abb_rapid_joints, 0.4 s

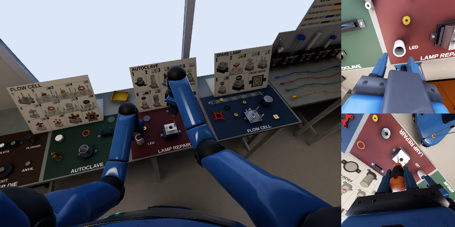R joints -24 37 74 0 -111 -47, 589 9 247, 0 0 -100, -94 33 0, 32. L joints -1 11 90 0 -101 -3, 507 211 112, 0 0 -100, -5 -100 0, 56. Torso joints 845. Base. Camera 102 4 910, 57 3 -82, 6 -100 0
T_ROB_R: MoveAbsJ [-23.9,37.0,74.0,-0.1,-111.1,-47.0], vmax, fine, tool0;
T_ROB_R: g_MoveTo 31.8;
T_ROB_L: MoveAbsJ [-0.6,11.3,89.9,0.0,-101.0,-2.5], vmax, fine, tool0;
T_ROB_L: g_MoveTo 56.1;
Set_torso [845.0];
Set_base [0.0,0.0,0.0];

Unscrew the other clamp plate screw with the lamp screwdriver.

T_ROB_R: MoveAbsJ [-23.5,37.1,73.9,0.1,-111.2,8.1], vmax, fine, tool0;
T_ROB_R: g_MoveTo 0.2;
Set_base [0.0,0.1,0.0];
